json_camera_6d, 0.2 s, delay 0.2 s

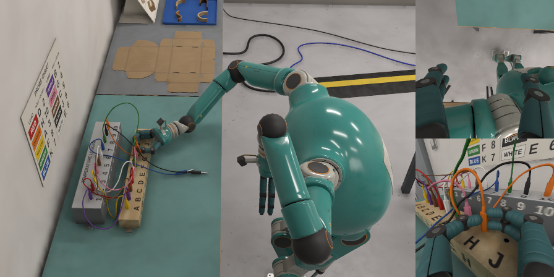R -275 33 1974, -82 39 -42, -57 -58 58, 5, tips 0 -12 129, 12 10 130, -12 10 130. L 161 143 1451, 0 72 69, 4 -69 72, 126, tips 0 75 145, 12 -74 147, -12 -74 147. Base. Camera 1449, 0 -73 -69
{"right": {"position": [-0.275, 0.033, 1.974], "rotation": [0.018, -0.714, -0.699, -0.567, -0.584, 0.582], "gripper": 0.005, "thumb": [0.000, -0.012, 0.129], "index": [0.012, 0.010, 0.130], "middle": [-0.012, 0.010, 0.130]}, "left": {"position": [0.161, 0.143, 1.451], "rotation": [-0.999, -0.030, 0.031, 0.043, -0.689, 0.724], "gripper": 0.126, "thumb": [0.000, 0.075, 0.145], "index": [0.012, -0.074, 0.147], "middle": [-0.012, -0.074, 0.147]}, "base": [0.000, 0.000, 0.000]}

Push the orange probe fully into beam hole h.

{"right": {"position": [-0.275, 0.033, 1.974], "rotation": [0.002, -0.710, -0.704, -0.568, -0.580, 0.583], "gripper": 0.010, "thumb": [0.000, -0.015, 0.129], "index": [0.012, 0.014, 0.130], "middle": [-0.012, 0.013, 0.130]}, "left": {"position": [0.159, 0.143, 1.452], "rotation": [-0.999, -0.029, 0.032, 0.043, -0.689, 0.724], "gripper": 0.126, "thumb": [0.000, 0.075, 0.145], "index": [0.012, -0.074, 0.147], "middle": [-0.012, -0.074, 0.147]}, "base": [0.000, 0.000, 0.000]}
